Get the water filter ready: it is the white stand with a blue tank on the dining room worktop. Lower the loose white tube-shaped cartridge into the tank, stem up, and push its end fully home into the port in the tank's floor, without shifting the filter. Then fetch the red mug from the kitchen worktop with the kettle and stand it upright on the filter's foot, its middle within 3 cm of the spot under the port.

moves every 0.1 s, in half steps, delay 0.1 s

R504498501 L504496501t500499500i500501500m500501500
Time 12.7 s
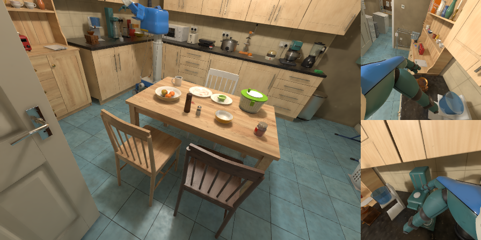C535 R261526999474558423406505535096t515488623i521606624m504606625e365543999 L258494875426557535529481594096t515512623i521394624m504394625e338493815

R508502502500502500500 L503498505498502500500t500489501i500512501m500512500
R513508505500504500500 L500502510496506499500t500488501i500514501
R524520510500508502500 L495506523494512501500t500486501i500513500m500512500
R536534515500510502500 L489512537490516500500t500487500i500512500m500512500
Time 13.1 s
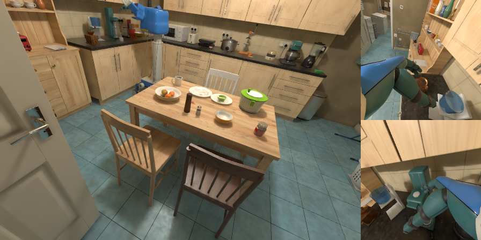C535 R262527999473558423407505537096t515488623i521606624m504606625e366544999 L257495876427558536531482593080t515501624i521407625m504405625e338493815

R551552520500516502500 L484518552484524498500t500488500i500512500m500512500
R562566525500520502500 L479522563480530497500t500495500i500505500m500511500
R573578529500524502500 L477528571479534495500t500496500i500504500m500505500
R579582531501526502500e606556504 L477534571479536495500t500496500m500503500
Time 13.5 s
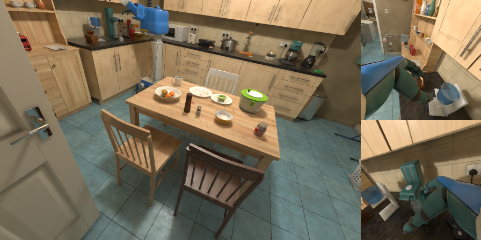C535 R272539999463557427412503548096t515488623i521606624m504606625e379551999 L253499887435564541547492588056t515490624i521418625m504419625e331491817

R583586532502526500500e613556498 L479542571481536495500
R585584532500526502500e614552488 L481546572482536496500t500497500i500503500m500503500
R585584532500526502500e618548480 L485550573485538494500t500490499i500508499m500505499
R585582532500526502500e618544470 L487554571485540494500t500499500i500500499m500500499
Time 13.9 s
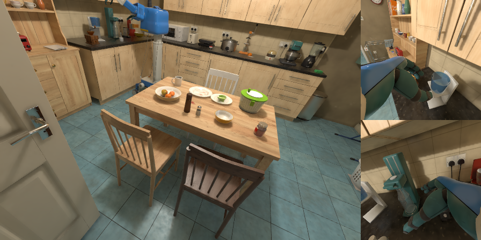C535 R287556999449557436423502563096t515488623i521606624m504606625e401562999 L249509902448572547567500574049t515485624i521422625m504421625e320491821

R585582532502526500500e616540461 L490560570487540495500t500502500i500497500m500498500
R587582533502524500500e618536452 L494564570489540495500
R585578530500524502500 L498568569491540494500
R581574529500522502500 L503570566493540494500
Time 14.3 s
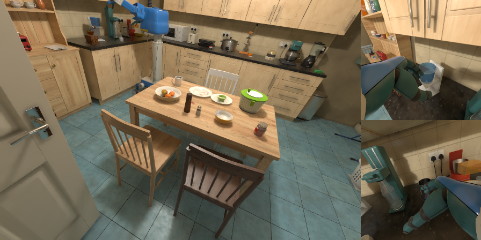C535 R303573999438557446435501576096t515488623i521606624m504606625e425571999 L247522916465578552585503552049t515485624i521421625m504421625e311492825

R572564525500520502500 L508572563495540495500
R559552522500516500500 L513574560497542495500
R544538514500512500500 L517580559499542494500
R528524511502508500500 L520582556503542495500
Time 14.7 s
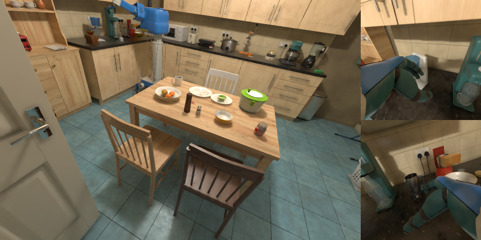C535 R316585999431556454445500584096t515488623i521606624m504606625e444575999 L249537929484581556597501526050t515485624i521421625m504420625e304495828

R515512506 L523584551507540496500
R508502502500502500500 L527584541511538498500
R504500499 L530588532516536502500
R502498499 L530592519519534505500
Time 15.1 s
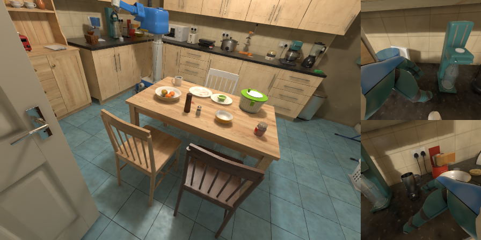C535 R319588999429556457448500585096t515488623i521606624m504606625e449575999 L254554940502579562600498499050t515485624i521421625m504420625e299500830

L527576506519526507500
L517546498513514505500
L510524492507506504500
L508516492505502503500
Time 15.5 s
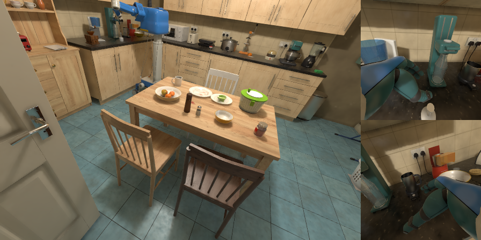C535 R319588999429556457448500585096t515488623i521606624m504606625e449575999 L258568941510572569599503483050t515485624i521421625m504420625e299506829

L508516492503502503500
L509518496503504503500e502520492
L507518496505504503500e505534489
L506518491505502503500e513550478
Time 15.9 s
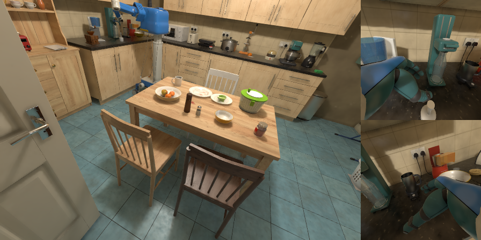C535 R319588999429556457448500585096t515488623i521606624m504606625e449575999 L260571941510570570598505481050t515485624i521421625m504420625e299508828

L506516491505502503500e515556481
L507516489505502503500e520560478
L508522485507502506500e529576472
L508532475508500508500e549602464
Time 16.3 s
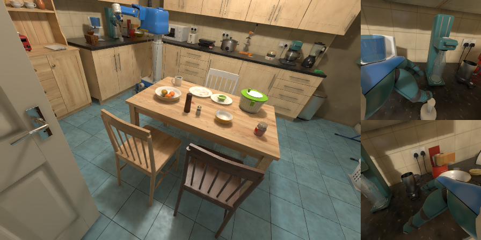C535 R319588999429556457448500585096t515488623i521606624m504606625e449576999 L261575939509568573598508480050t515485624i521421625m504420625e302518824

L507538469510498511500e564614464
L507534469508498510500e564598472
L506526473506498508500e556574482
L504514482503498505500e537544490
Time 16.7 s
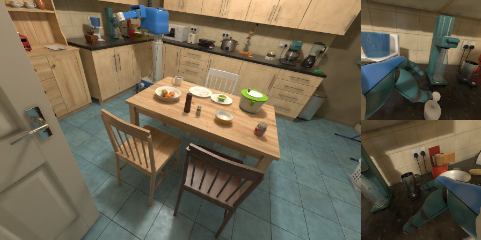C535 R319588999429556457448500585096t515488623i521606624m504606625e449576999 L262582934505564577597516481050t515485624i521421625m504420625e313537817

hold
hold
hold
hold
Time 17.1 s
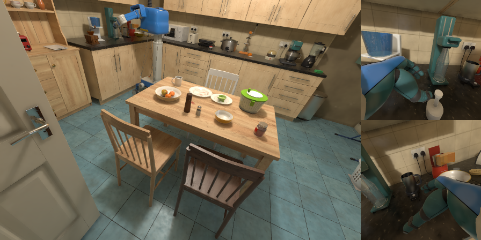C535 R319588999429556457448500585096t515488623i521606624m504606625e449575999 L262584932503563577597517482050t515485624i521421625m504420625e318543816

hold
hold
R504496499 L504496499
R504494499 L506494499
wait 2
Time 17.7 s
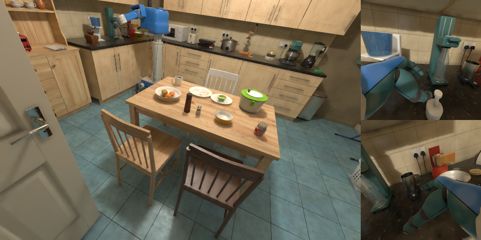C535 R319588999429556457448500585096t515488623i521606624m504606625e449575999 L262583932503563577597517482050t515485624i521421625m504420625e318543816

hold
L503502503t500495500i500505500m500505500
L503510507e503524503
L504522511t500495500i500505500m500505500e508546510
L506532518t500499500i500501500m500501500e510562517
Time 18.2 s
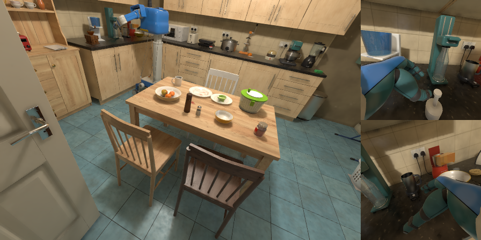C535 R319588999429556457448500585096t515488623i521606624m504606625e449575999 L262585933503563577597517482042t515482624i521425625m504425625e318545817

L508546527500502500500t500495500i500503500m500501500e514580526
L511554533t500499500i500501500e519590533
L510556537500502500500t500495499i500504499m500503499e523594540
L509548539t500498500i500501500m500501500e527588543
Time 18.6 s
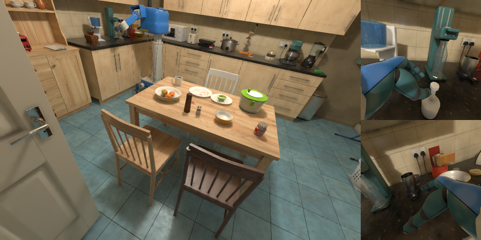C535 R319588999429556457448500585096t515488623i521606624m504606625e449575999 L263595939504563577597517481037t515479624i521427625m504426625e321560821

L510542537t500494499i500504500m500502500e527576543
L511530533500502502500t500499500i500500501m500500501e523562540
L510518527t500495499i500503500m500502500e519546533
L507510522500500500500t500503501i500499500m500501500e513534526
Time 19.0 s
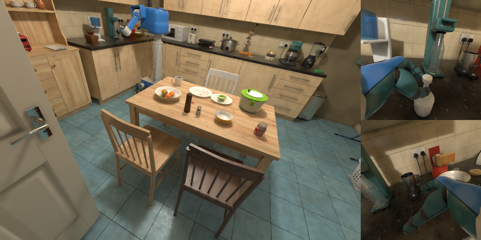C535 R319588999429556457448500585096t515488623i521606624m504606625e449575999 L265603946505563577596518480031t516474624i521430625m504428625e326575830

L505502515e510524519
L504500509e509518514
Le506510508
hold
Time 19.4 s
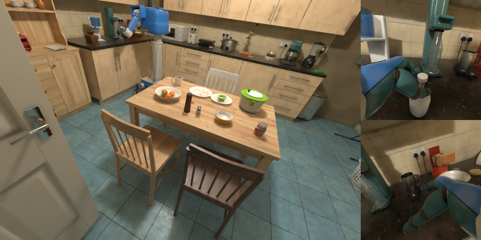C535 R319588999429556457448500585096t515488623i521606624m504606625e449575999 L265604949505563577596517480033t515477625i521429625m504429625e328580834

hold
Lt500494500i500505500m500505500
hold
Lt500494500i500505500m500505500
Lt500495500i500505500m500505500
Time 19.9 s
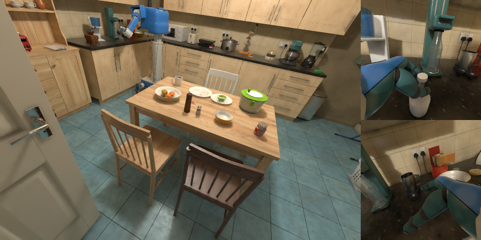C535 R319588999429556457448500585096t515488623i521606624m504606625e449575999 L265604949504563577596517480026t516473625i521433625m504432625e328581835

Lt500495500i500505500m500505500
L502498499t499495500i500505500m500505500
Lt499495500i500505500m500505500
Lt500495500i500503500m500505500
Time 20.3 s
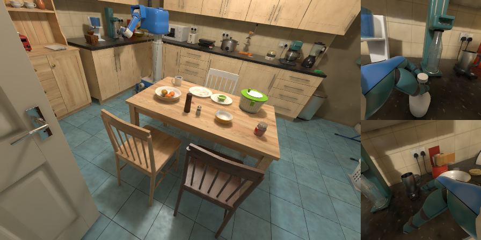C535 R319588999429556457448500585096t515488623i521606624m504606625e449575999 L265604949504563577596517480014t515467625i521438625m504438625e328581835

Lt500500499i500500499m500505500
Lt500496498i500503499m500501499
Lt500490497i500506499m500501499
Lt501485496i500509498m500502498
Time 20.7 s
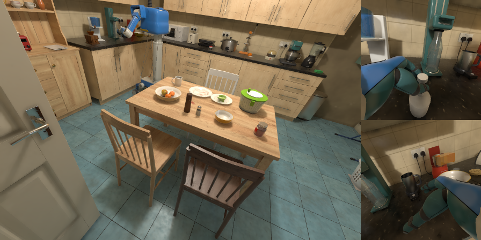C535 R319588999429556457448500585096t515488623i521606624m504606625e449575999 L265604949504563577596517480011t515467625i521440625m504442626e328581835

Lt501485495m500504498
Li499509497
Li499508497
Lt500487496
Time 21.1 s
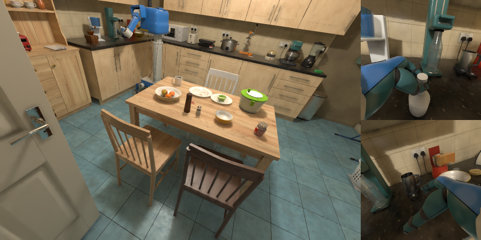C535 R319588999429556457448500585096t515488623i521606624m504606625e449575999 L265604949505563577596517480008t516464624i521441625m504442625e328581835

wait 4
L500498498
hold
hold
L500498498
hold
hold
L502488499
L500474498e503504503
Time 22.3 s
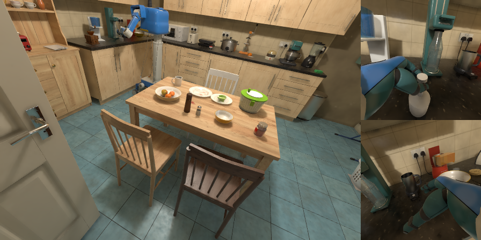C535 R319588999429556457448500585096t515488623i521606624m504606625e449575999 L265604949505563577596517480007t516464624i521443625m504442625e328581834

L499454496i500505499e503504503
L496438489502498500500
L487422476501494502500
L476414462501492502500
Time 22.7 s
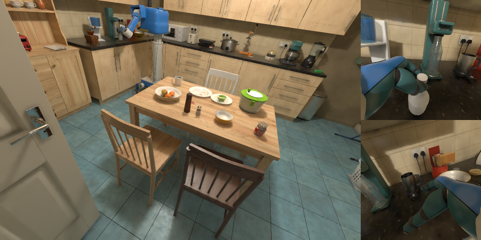C535 R319588999429556457448500585096t515488623i521606624m504606625e449575999 L264597948504563577597517481007t515464624i521442625m504441625e328581834

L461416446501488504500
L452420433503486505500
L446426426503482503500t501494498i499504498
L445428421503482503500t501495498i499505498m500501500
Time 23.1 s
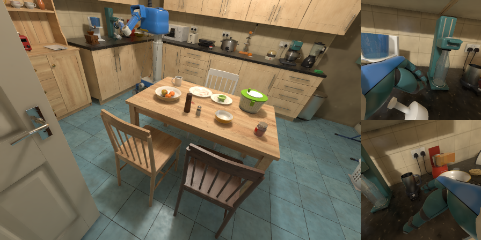C535 R319588999429556457448500585096t515488623i521606624m504606625e449575999 L257581938497562578597520488000t515455622i521445624m504445623e326573828

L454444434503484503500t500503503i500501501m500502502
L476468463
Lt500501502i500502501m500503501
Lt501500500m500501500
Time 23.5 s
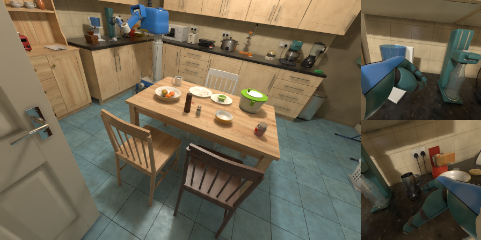C535 R319588999429556457448500585096t515488623i521606624m504606625e449575999 L248570926488561579598521498000t514458624i521445625m504446625e326565822

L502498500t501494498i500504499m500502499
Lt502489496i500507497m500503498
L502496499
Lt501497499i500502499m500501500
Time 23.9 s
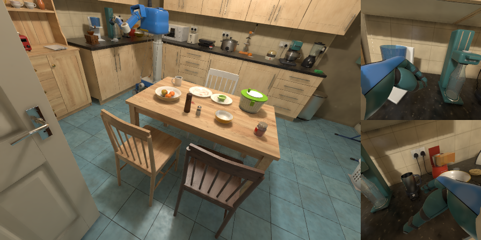C535 R319588999429556457448500585096t515488623i521606624m504606625e449575999 L248570926488561579598522498000t515456624i521447625m504448625e326565822

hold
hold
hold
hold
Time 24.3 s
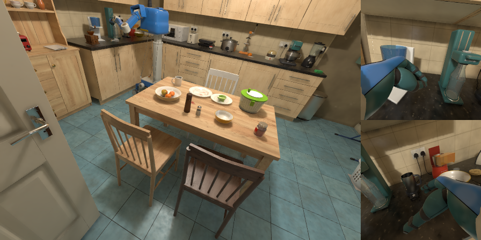C535 R319588999429556457448500585096t515488623i521606624m504606625e449575999 L248570926488561579598522498000t515456624i522447625m504448625e326565822

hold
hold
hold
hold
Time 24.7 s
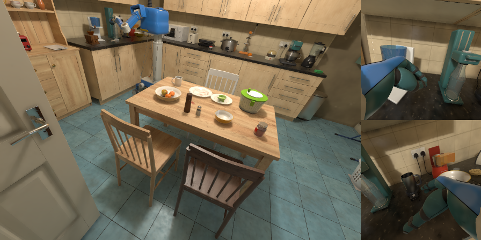C535 R319588999429556457448500585096t515488623i521606624m504606625e449575999 L248570926488561579598522498000t515456624i522447625m504448625e326565822

Li500502499
L505498497500498498500t500499500i500501500m500499500
L505500495501496496500t500508501i500493501m500492501
L507502489502492490500t500518501i500486501m500483501
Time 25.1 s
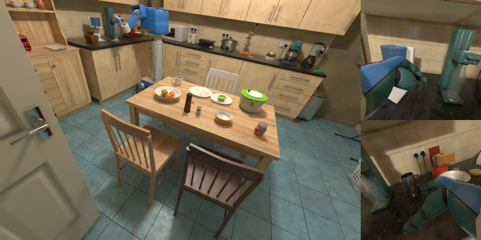C535 R319588999429556457448500585096t515488623i521606624m504606625e449575999 L248570926488561579598521499000t515457624i522446626m504448625e326565822

L507506481504486482500t500521500i499483500m500486500
L508510473505480477500m500487499
L512514468506478473500
L512514466507476469500m500496500
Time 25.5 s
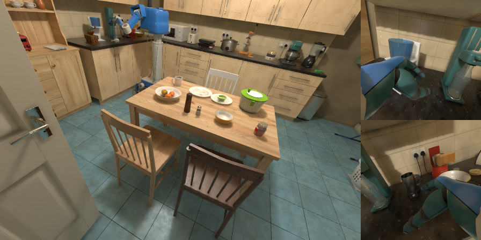C535 R319588999429556457448500585096t515488623i521606624m504606625e449575999 L249572922487560579599508510032t515477624i521429626m504430625e329567822

L512516466508474467500
L512514466505474468500
L512516466505474468500
L512516466505474468500
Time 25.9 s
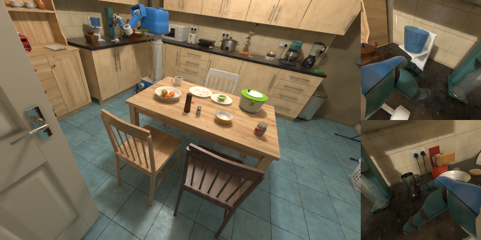C535 R319588999429556457448500585096t515488623i521606624m504606625e449575999 L251575915486558580595485527036t515479624i521428626m504428625e333569822

L512516466507472469500
L513514464507474469500
L512516466507474469500
L512514466505474468500
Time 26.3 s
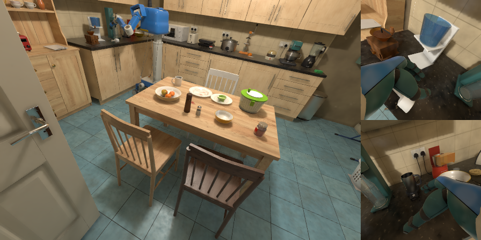C535 R319588999429556457448500585096t515488623i521606624m504606625e449575999 L253579908484557580583464542036t515479624i521428626m504428625e336570822

L512516466506474466500
L510514465506474466500
L510516465507474469500
L512516466507474469500
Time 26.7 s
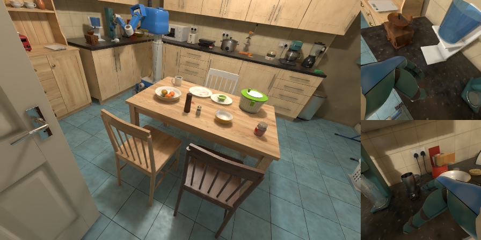C535 R319588999429556457448500585096t515488623i521606624m504606625e449575999 L255582901482557580564444554036t515479624i521428626m504428625e336570822

L513518464507474469500
L511518463505474468500
L506522464506474466500
L506524464506474466500e497506505
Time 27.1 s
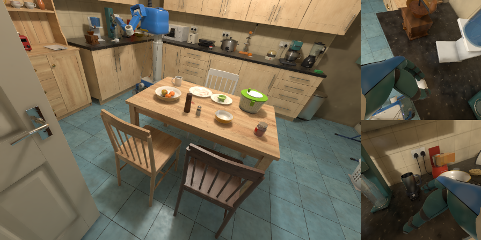C535 R319588999429556457448500585096t515488623i521606624m504606625e449575999 L257587894480557580539430560036t515479624i521428626m504428625e337570822

L504524464507474469500
L504526464507474469500
L506526464507474469500
L506526464505474468500
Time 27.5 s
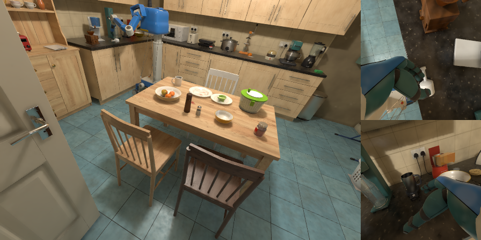C535 R319588999429556457448500585096t515488623i521606624m504606625e449575999 L257592887479557579511421560036t515479624i521428626m504428625e338571823

L507526463505474468500
L505526462506474466500
L504524464507474469500e496488493
L504524466507474469500e493478486
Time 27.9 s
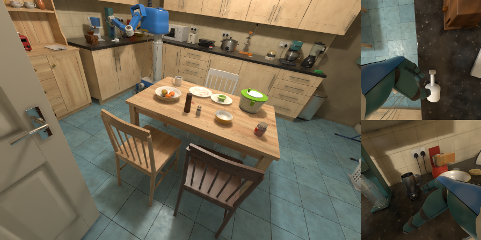C535 R319588999429556457448500585096t515488623i521606624m504606625e449575999 L258598880477558578482419556036t515479624i521428626m504428625e337572823

L504526464507474469500e493478486
L506526464505476468500e492474484
L505522468504478472500e491474486
L504516474505482477500e494484492
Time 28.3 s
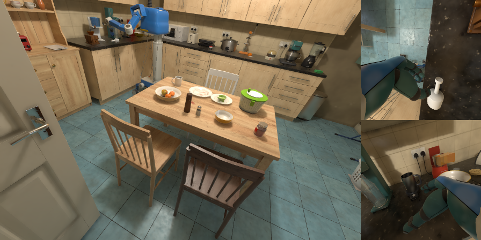C535 R319588999429556457448500585096t515488623i521606624m504606625e449575999 L258604873476559577456423546036t515479624i521428626m504428625e336568820

L504510482504486484500
L502504490502492492500
L503500497
hold
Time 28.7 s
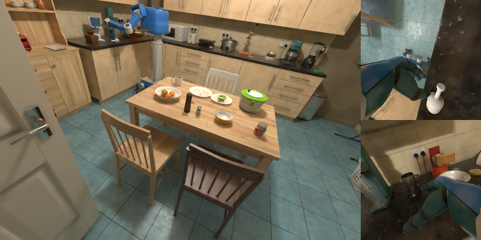C535 R319588999429556457448500585096t515488623i521606624m504606625e449575999 L259606869476560576445427540036t515479624i521428626m504428625e335566819

hold
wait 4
L503500507
L501504513
L499510522498502500500
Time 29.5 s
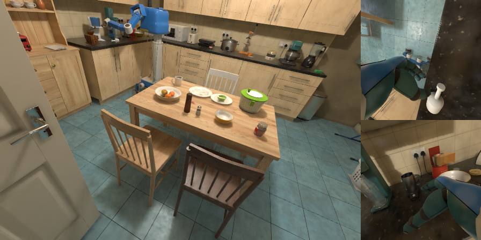C535 R319588999429556457448500585096t515488623i521606624m504606625e449575999 L259607870476560576445427540036t515479624i521428626m504428625e335566819

L497516532
L494522542496502501500
L492528550496502501500t500499500i500501500m500501500
L491530549498504501500
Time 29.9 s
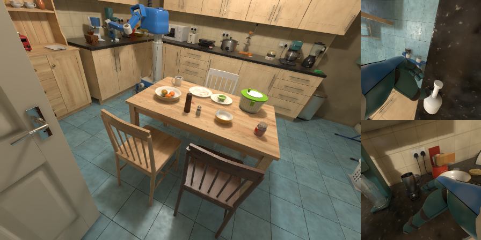C535 R319588999429556457448500585096t515488623i521606624m504606625e449575999 L257611877477561575446427542036t515479624i521428626m504428625e332568822

L489530545
L487526536498502501500
L487522530
L489516520
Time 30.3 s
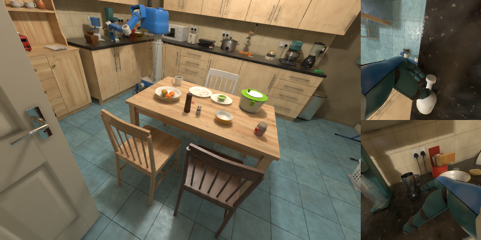C535 R319588999429556457448500585096t515488623i521606624m504606625e449575999 L254617885478562575447428545034t515478624i521429626m504429625e327571826

L493512513
L496506507
L497502505
L500500502
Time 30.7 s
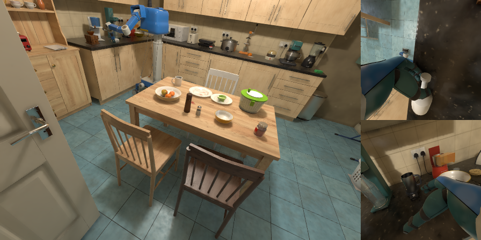C535 R319588999429556457448500585096t515488623i521606624m504606625e449575999 L253620888478563575447428545034t515478624i521429626m504429625e325572828

hold
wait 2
Lt500496500i500504500m500504500
L502500500i500504499m500501500
Lt500496500i500506499m500504500
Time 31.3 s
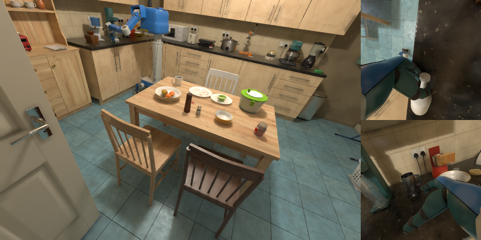C535 R319588999429556457448500585096t515488623i521606624m504606625e449575999 L252620888478563575447428545030t515476624i521431626m504430625e324572828

Lt500496500i500506500m500505500
Lt500496500i500504500
Lt500496500i500504500m500505500
Lt500496500i500505500m500505500
